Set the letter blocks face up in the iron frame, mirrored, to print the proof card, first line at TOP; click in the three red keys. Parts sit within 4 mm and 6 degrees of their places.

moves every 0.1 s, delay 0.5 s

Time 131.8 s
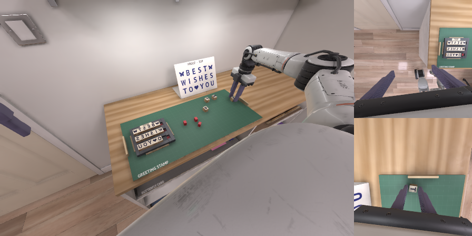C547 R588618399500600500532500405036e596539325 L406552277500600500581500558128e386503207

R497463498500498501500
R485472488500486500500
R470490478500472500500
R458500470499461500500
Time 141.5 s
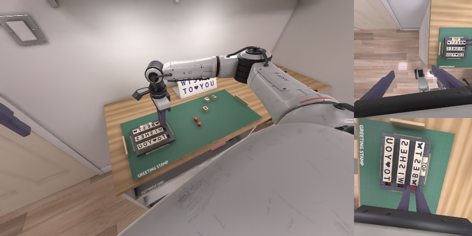C547 R481616349500600501455499589017e555540340 L406552277500600500581500558128e386502207

R500500500500500500500
hold
hold
hold
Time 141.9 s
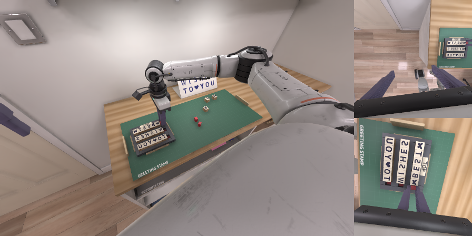C547 R481616348500600500455499589017e556540339 L406552277500600500581500558128e386502207

R500500500500500500515
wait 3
R500499500
R500488500
R501474500499500500494
R513478502
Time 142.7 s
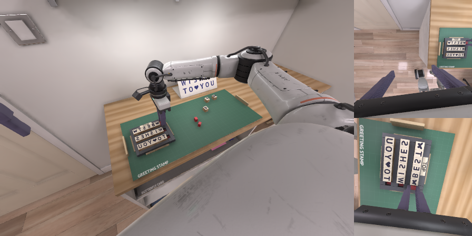C547 R481616348500600500455500589032e555540339 L406552277500600500581500558128e386502207

R529492506500502499500
R542499508500503500500
R549500509500503500500
R552500509500504499500
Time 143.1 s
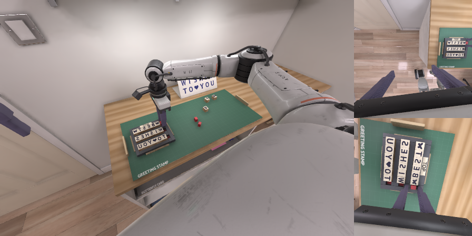C547 R481612348500600500455499589032e556537339 L406552277500600500581500558128e386502207

R552500510499504499500
R548501509499503500500
R542501508500503500500
R532504506
